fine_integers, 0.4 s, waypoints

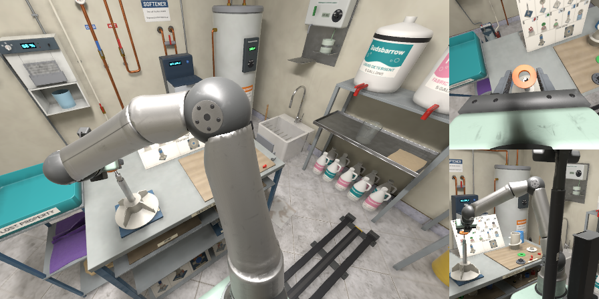R 575 200 308, 71 -21 -67, -28 -96 0, 52. Base. Camera 4 105 736, 64 -41 -65, -54 -84 0
57478,19979,30763,27428,-3844,12190,5247,0,0,0

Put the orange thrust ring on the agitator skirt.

57323,19849,18151,27474,-3728,12211,4247,-1,2,0
